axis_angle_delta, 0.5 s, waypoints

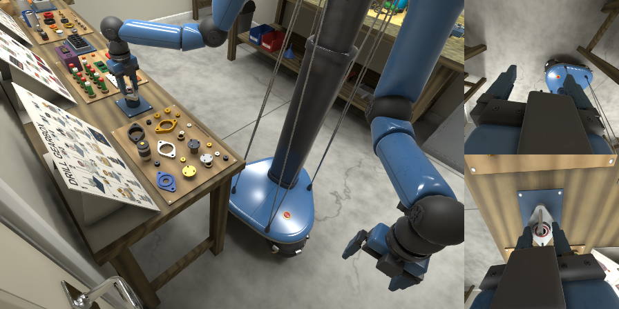R 383 -551 884, 0 0 -100, 100 -5 0, 40. L 477 404 924, 0 0 -100, 0 -100 0, 94. Base. Camera 832 242 1484, -56 -36 -75, -61 79 7

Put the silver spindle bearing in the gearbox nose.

right position: 0.0 0.0 0.8; rotation: -0.37 -0.33 0.87 0.1; gripper: 3.9
left position: 0.0 0.0 0.0
base: 0.0 0.0 0.0
